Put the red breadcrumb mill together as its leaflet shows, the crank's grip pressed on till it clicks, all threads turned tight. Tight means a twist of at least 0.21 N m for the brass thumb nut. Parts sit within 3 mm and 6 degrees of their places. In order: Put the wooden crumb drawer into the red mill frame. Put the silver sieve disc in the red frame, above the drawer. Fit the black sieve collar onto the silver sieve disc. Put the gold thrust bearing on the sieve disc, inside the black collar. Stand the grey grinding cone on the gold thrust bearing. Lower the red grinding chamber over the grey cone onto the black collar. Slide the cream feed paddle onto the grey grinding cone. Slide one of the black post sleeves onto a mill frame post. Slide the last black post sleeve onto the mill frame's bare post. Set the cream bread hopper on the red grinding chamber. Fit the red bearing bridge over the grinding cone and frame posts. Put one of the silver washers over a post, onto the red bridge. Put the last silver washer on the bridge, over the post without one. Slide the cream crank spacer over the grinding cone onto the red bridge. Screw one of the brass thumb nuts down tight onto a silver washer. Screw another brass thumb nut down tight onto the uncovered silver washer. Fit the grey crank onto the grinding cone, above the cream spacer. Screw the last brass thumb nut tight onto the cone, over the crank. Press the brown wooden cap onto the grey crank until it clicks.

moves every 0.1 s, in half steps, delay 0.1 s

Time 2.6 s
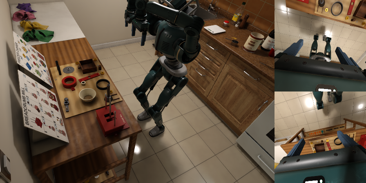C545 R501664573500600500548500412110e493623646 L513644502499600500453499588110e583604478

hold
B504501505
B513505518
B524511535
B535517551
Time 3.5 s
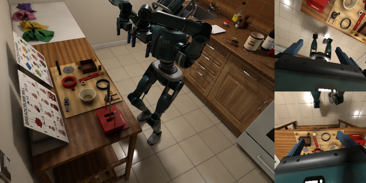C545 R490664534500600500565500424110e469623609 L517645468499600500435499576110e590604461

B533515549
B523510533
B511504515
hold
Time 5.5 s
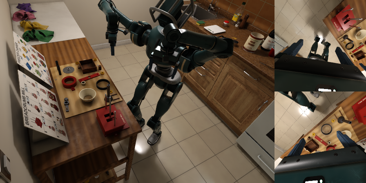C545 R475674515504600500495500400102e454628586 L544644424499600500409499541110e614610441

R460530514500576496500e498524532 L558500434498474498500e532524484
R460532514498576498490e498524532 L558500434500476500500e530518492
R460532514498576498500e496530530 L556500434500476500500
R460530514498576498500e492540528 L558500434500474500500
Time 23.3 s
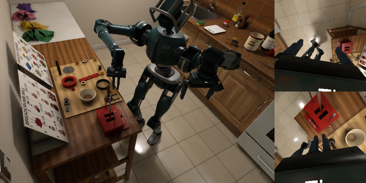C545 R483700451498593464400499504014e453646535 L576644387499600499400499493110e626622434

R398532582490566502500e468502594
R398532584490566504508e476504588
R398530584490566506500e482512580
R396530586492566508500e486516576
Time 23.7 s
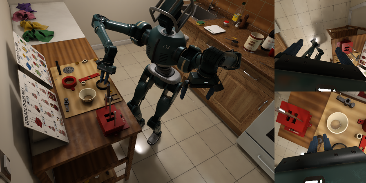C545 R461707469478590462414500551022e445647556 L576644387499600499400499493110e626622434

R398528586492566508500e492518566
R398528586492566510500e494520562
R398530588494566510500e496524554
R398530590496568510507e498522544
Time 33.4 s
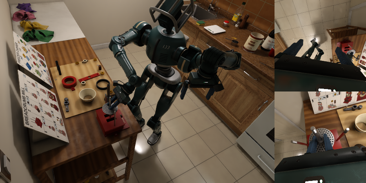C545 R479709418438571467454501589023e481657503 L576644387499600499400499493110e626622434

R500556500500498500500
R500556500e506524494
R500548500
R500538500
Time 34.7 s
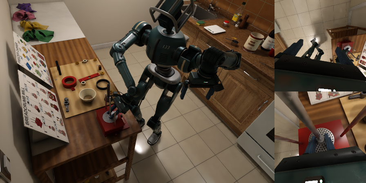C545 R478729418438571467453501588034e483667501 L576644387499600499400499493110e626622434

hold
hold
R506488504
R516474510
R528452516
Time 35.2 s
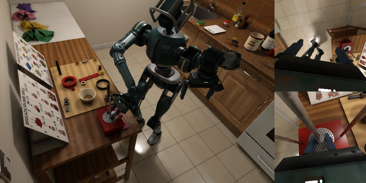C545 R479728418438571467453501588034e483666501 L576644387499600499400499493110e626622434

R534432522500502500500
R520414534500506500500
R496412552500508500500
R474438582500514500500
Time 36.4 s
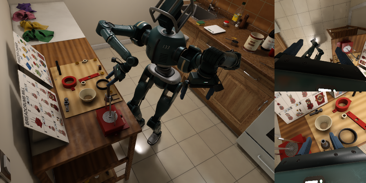C545 R468704471430571487482501598063e457642530 L576644387500600499400499493110e626622434

R461512618502524498516e464498580
R466532602502520498500
R472552582502516500515
R482568558502512500500
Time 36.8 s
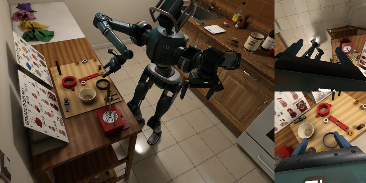C545 R460706495430571497498501600088e450641546 L576644387499600499400499493110e626622434

R490574534502508500513
R494574516
R498570506e498536478
R500566502e500534478
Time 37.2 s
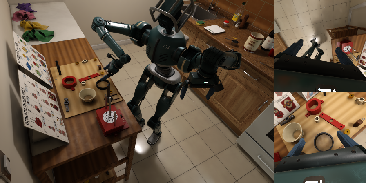C545 R457722504430571502504500600110e447650548 L576644387499600499400499493110e626622434

R500562500e500536480
R500552500e502532482
R500538500
R502520500
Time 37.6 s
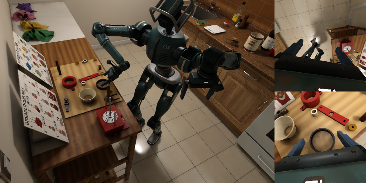C545 R457735504430571503504500600110e447657543 L576644387499600499400499493110e626622434

hold
hold
hold
hold
R498508500498500500500
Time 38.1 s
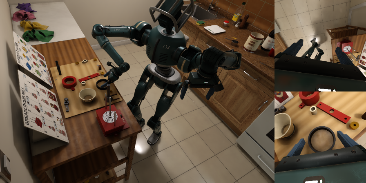C545 R457737504430571503504500600110e447659543 L576644387499600499400499493110e626622434

R498516502
R500524502
R500528500
R500524500500498500500
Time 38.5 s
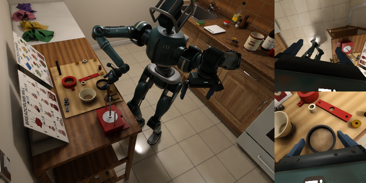C545 R457741504430571502504501600110e447661542 L576644387499600499400499493110e626622434

R500518500e498518502
R500510500e498516504
hold
hold
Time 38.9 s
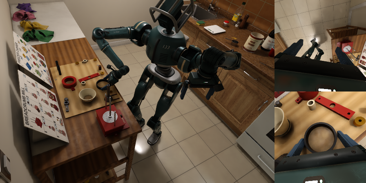C545 R457744504430571501503501600110e447664542 L576644387499600499400499493110e626622434

R500498500500500500460
R500500500500500500460
R500500500500500500460
R500500500500500500490
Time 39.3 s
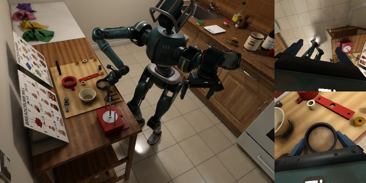C545 R457744504430571501503501600103e446664542 L576644387499600499400499493110e626622434

R500500500500500500490
R500500500500500500490
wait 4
R500486500
R500468500
R500438500
R500414498
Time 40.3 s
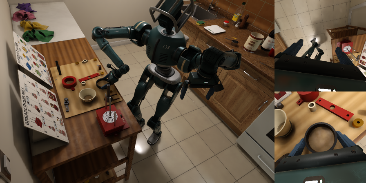C545 R457741504430571501503501600103e446663543 L576644387499600499400499493110e626622434

R502392488e502432522
R506384474500496500500e510428514
R512388448500492500500e518434496
R520402424500488500500
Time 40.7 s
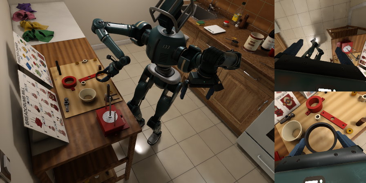C545 R458719501430571500502502600103e447649548 L576644387499600499400499493110e626622434

R524420402500484502500
R527436388500480502500
R529448382500478500500
R529450380498478500500e544478438
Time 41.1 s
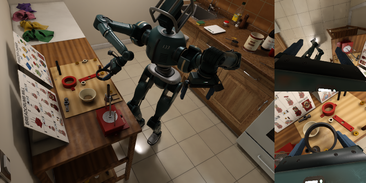C545 R463702482430571493490501600103e453640539 L576644387500600499400499493110e626622434

R529452380498478500500
R529452380498478500500
R529450380498478500500
R529452380498478502500
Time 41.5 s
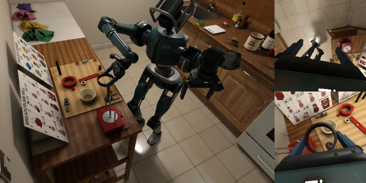C545 R470691456432572482475501597103e463637525 L576644387500600499400499493110e626622434

R529452380498478502500
R529454382498478502500
R526470396498480502500
R522488414498484500500
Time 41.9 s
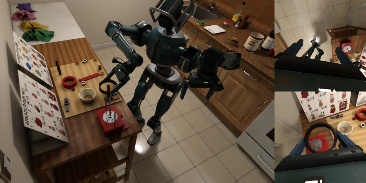C545 R477680431436571472460500592103e476637512 L576644387500600499400499493110e626622434

R512510448498490500500
R504524478
R498522496
hold
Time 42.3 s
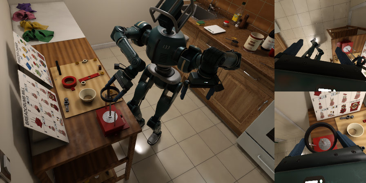C545 R480681419438571467453501588103e484641506 L576644387499600499400499493110e626622434

hold
hold
hold
R498514500
R500528500
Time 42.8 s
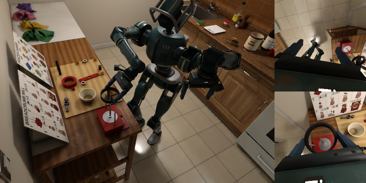C545 R480682419438571466453501588103e484641506 L576644387499600499400499493110e626622434

R500548500
R500560500
R500568500
R500568502
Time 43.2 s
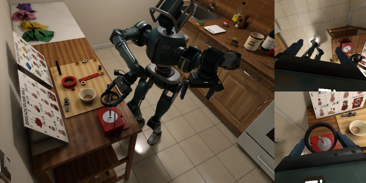C545 R480692419438571466453501588103e482645505 L576644387499600499400499493110e626622434

R500568500
R500568500
R502568500500498500500
R502568500e504528492
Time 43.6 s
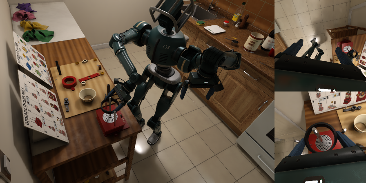C545 R480706419438571467454501589103e482653503 L576644387499600499400499493110e626622434

R500568500
R500564500
R500554500
R500538502
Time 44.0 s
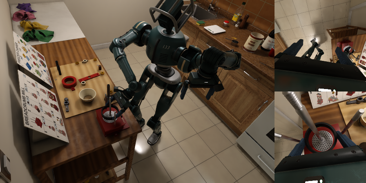C545 R480721419438571466453501588103e483660502 L576644387499600499400499493110e626622434

R500520502
hold
hold
hold
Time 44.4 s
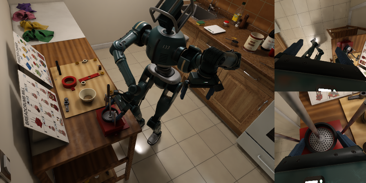C545 R480726419438571466453501588103e483663501 L576644387499600499400499493110e626622434

hold
R502504498
R502510498502500498500
R502514498
R500512500500500500500
hold
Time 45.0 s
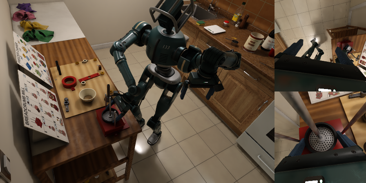C545 R480728419439572467453501588103e483664501 L576644387499600499400499493110e626622434

hold
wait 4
R500502500
R500498500
R498496500
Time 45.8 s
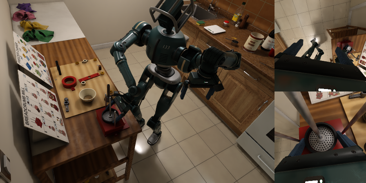C545 R480728418438571467453500588103e484664501 L576644387499600499400499493110e626622434

hold
R500500500
R500504500
R500506500
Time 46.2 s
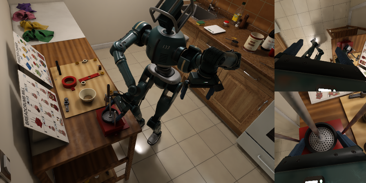C545 R480728418439572467453501588103e483664501 L576644387499600499400499493110e626622434

R500506500
hold
hold
R500502502500500500510
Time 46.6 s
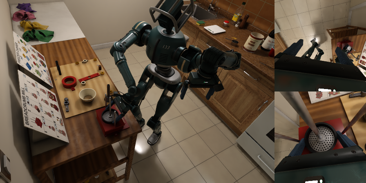C545 R480729418439572466453501588103e484665501 L576644387499600499400499493110e626622434

R500502502500500500504
hold
hold
hold
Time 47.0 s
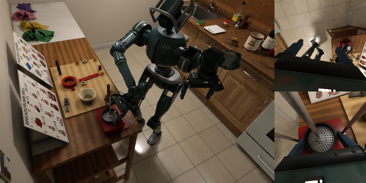C545 R480729419439572466453501588107e483665501 L576644387499600499400499493110e626622434

hold
R512494506
R526486514
R536464522500502500500
R534442536500506500500
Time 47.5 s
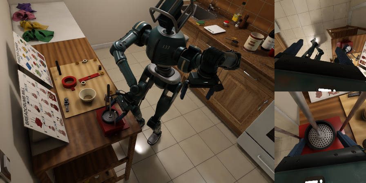C545 R483727421439572467453501588107e483663501 L576644387499600499400499493110e626622434

R510436570500520500500
R484440604500536500500
R469446620500544500500
R469448624502546500484e454452546
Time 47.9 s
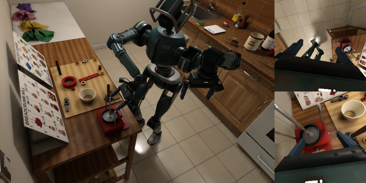C545 R484714438434571477469502595107e478654505 L576644387499600499400499493110e626622434

R469450626502546500500e464438548
R471450628502546500472e482412552
R471456626502546500500e492406556
R473466624502546500475e490424558
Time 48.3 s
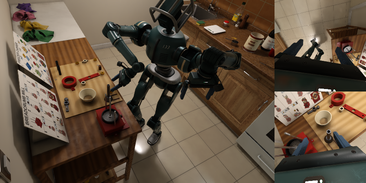C545 R477703465430571500501501600081e470640516 L576644387499600499400499493110e626622434

R476500608502540500500e482464544
R482536586502532500478
R488562556500520500500
R494572528500510500483
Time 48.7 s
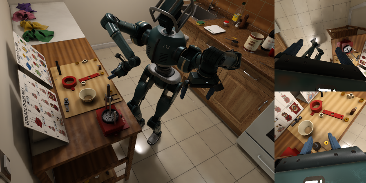C545 R473706485432571518526501596047e467631525 L576644387499600499400499493110e626622434

R498574510
R500570502
R500570500
R500570500
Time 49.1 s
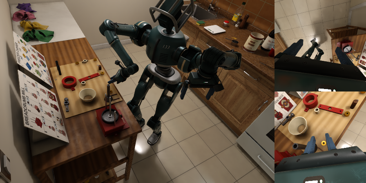C545 R472721487433571520529501596034e465639521 L576644387499600499400499493110e626622434

R500570502
R502566500
R502554500
R500538500e506520488
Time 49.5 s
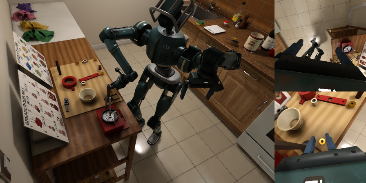C545 R472736488433571520529501596034e465649516 L576644387499600499400499493110e626622434

R500520500
hold
hold
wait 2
R500512500
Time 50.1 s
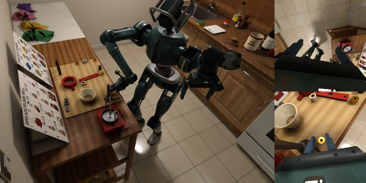C545 R472739487433571520529501596034e466652515 L576644387499600499400499493110e626622434

R500522502
R500526502502500500500
R500522500e494528500
Re494520502
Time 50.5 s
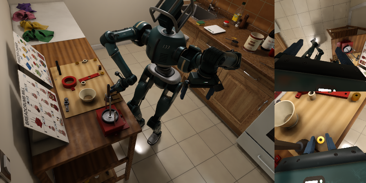C545 R472743488433571520529501596034e467655514 L576644387499600499400499493110e626622434

R500504500
hold
R500500500500500500466
hold
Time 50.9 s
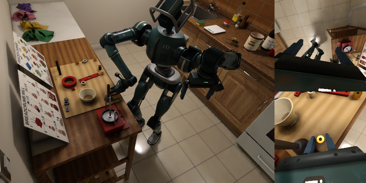C545 R472745488433571520529500596034e466658514 L576644387499600499400499493110e626622434

hold
hold
hold
hold
R500486500
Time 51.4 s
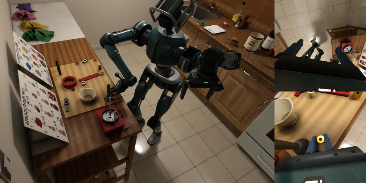C545 R472745488433571520529500596025e466658514 L576644387499600499400499493110e626622434

R500466500
R500436500
R500410500500502500500
R500388498
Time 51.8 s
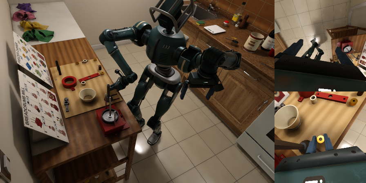C545 R472735488433571520529500596025e465653516 L576644387499600499400499493110e626622434

R500376494500500500500
R500374480500494500500
R502380460500486500500e528418524
R502396430502478502500e546424504
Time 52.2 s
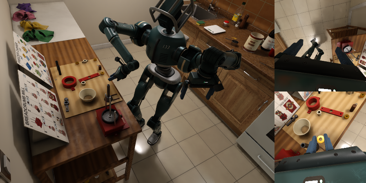C545 R473709485433572518526501596025e464637524 L576644387499600499400499493110e626622434

R506412402500468502500e546452488
R509434382500462500500e538482476
R507448372500458500500e536498468
R509454368498456500500e536504466
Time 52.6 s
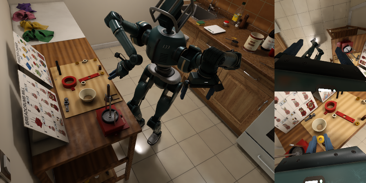C545 R474691463430572502503500600025e473626522 L576644387500600499400499493110e626622434

R511456368498456500500
R511456368498456502500
R511460370498456502500e532530458
R509474384498460500500
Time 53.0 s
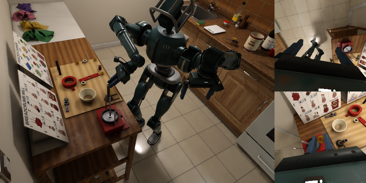C545 R477681435433572480471500596025e481628514 L576644387499600499400499493110e626622434

R508492404498468500500
R504514442498480502500
R502528476
R500524496
